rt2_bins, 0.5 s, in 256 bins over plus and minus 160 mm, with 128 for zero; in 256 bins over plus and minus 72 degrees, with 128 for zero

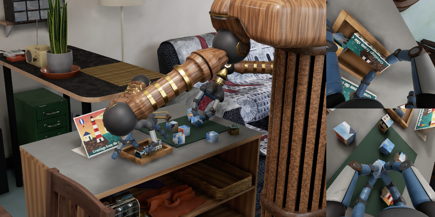R 635 12 74, -10 63 -77, 99 12 -3, 18, tips 0 -19 175, 27 -1 179, 0 18 175, -28 0 179. L 445 410 52, 1 0 -100, -95 -30 -1, 46, tips 0 33 163, 144 0 159, 0 -32 163, -146 0 157. Base. Camera -1192 1175 857, 84 -44 -33, -47 -88 0

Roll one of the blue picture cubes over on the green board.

0 128 113 129 107 173 49 231 128 127 128 128 128 128 128 129 129 128 127 127 128 128 131 128 128 128 195 128 128 128 128 128 128 128 128 128 128 128 128 128 128 128
